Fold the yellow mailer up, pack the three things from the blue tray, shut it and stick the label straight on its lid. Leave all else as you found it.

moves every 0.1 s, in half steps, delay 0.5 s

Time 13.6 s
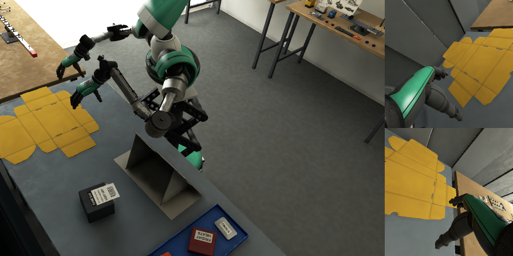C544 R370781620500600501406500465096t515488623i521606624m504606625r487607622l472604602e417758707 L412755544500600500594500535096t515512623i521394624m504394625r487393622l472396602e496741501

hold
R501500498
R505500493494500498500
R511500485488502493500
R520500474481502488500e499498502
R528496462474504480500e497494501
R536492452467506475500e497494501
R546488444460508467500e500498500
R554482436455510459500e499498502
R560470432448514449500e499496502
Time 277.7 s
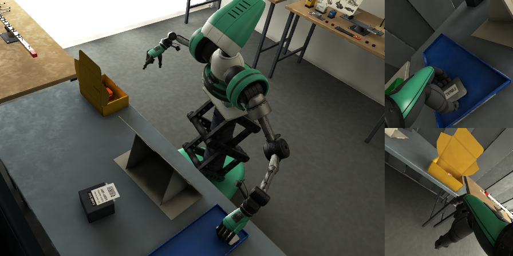C544 R475793679484598487421479442072t515488623i515605623m506543574r490541566l479539559e580774693 L576808421500600500582500557052t515489625i521422626m504422626r488423622l472423609e634770506

Li500527494
Lt502458486
hold
hold
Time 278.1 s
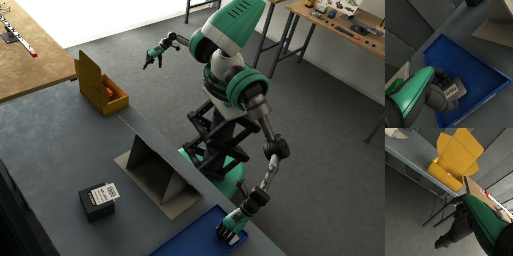C544 R475793679484598487421479442072t515488623i515605623m506543574r490541566l479539559e580774693 L576808421500600500582500557050t516486624i521421625m504421625r488425622l473424609e634770506

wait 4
L500500500
L500496500499500502500
L501488503
L503478503t503463488i499525495m500514497r500504499l500501500
L501440503500508500500t498522509i500489504m500498503r500501501l500502500
L500408504500518500500t498524510r500500501
L500418509500522500500t498522507
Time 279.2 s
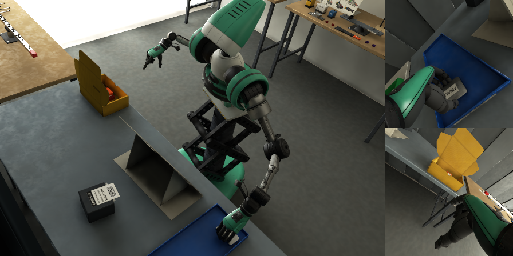C544 R475793679484598487421479442072t515488623i515605623m506543574r490541566l479539559e580774693 L576807421500600500582500557049t516485624i521421625m504422625r487426621l473427609e634770506

L501458507500514500500
hold
hold
L500500500
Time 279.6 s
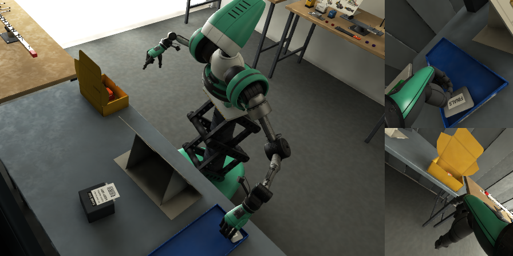C544 R475793679484598487421479442072t515488623i515605623m506543574r490541566l479539559e580774693 L577796422500600500585501552019t516467623i521434625m504433625r488431622l473428609e635767504

hold
hold
hold
Li500498501
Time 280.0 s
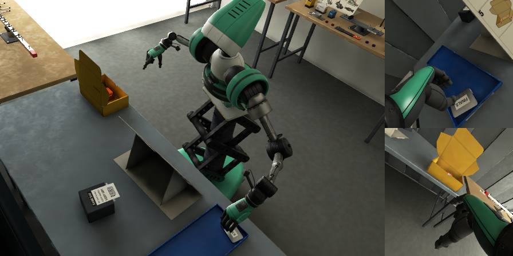C544 R475793679484598487421479442072t515488623i515605623m506543574r490541566l479539559e580774693 L577791423500600499588501547029t515475624i521431625m504432625r488431622l473429609e635766503

Lt500507502i501490502m500495501r500504498l500501500
Lt500520502i502477502m500483502r501518487l503512496
Lt500530500i502473500m501471501r502530466l505526483
Lt501528497i502477497m502469499r502524456l506531462
Lt501518497i501486497r501509462l504518461
Li501493498l501505471
Lt500503499r500498494
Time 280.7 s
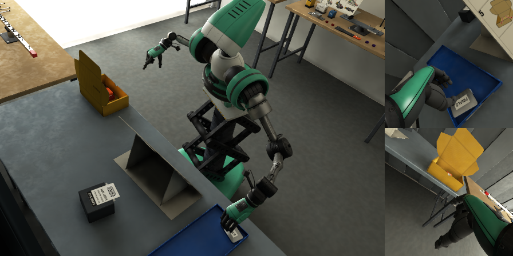C544 R475793679484598487421479442072t515488623i515605623m506543574r490541566l479539559e580774693 L577791423499600500588501547033t515477625i521428626m504430626r488432621l473429609e635766503

Li500497499r500499497
Lr500500498
Ll500499499
hold
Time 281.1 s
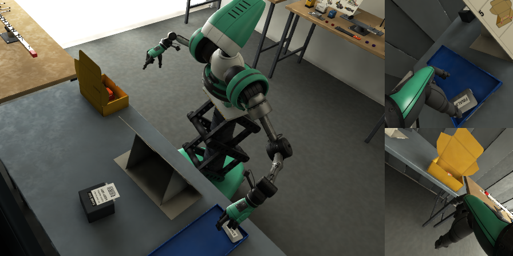C544 R475793679484598487421479442072t515488623i515605623m506543574r490541566l479539559e580774693 L577791423499600500588501547096t515509624i523400626m506396626r490461575l479462573e635766503

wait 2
L502482496500488500500t500491502i500503501m500503500
L501466492500476500500t500490502i500509501m500508500
L501470494500480500500i500511501m500511500
Lt500495500i500507500m500510500
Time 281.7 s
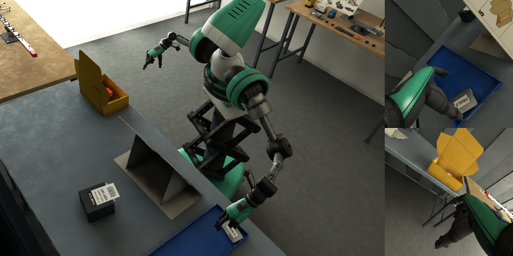C544 R475793679484598487421479442072t515488623i515605623m506543574r490541566l479539559e580774693 L577791423499600500588501547096t515512623i524394624m506394626r490460566l478461560e635766503

Li500504500m500504500
Lt500497500i500503500m500503500
Lt500496500m500503499l500500499
Lt500483500i500508500m500509499r500500498l501500498
